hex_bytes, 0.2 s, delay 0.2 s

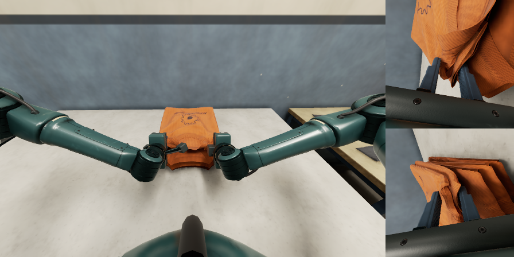R 93 365 374, -2 50 86, 2 86 -50, 30. L -113 362 373, -1 49 87, 0 87 -49, 30. Base. Head 0 38. Camera 1250, 0 61 79, 100 0 0

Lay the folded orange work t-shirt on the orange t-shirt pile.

7FD84876B79C800803B3A7FF85175B799800803B93800800800800800
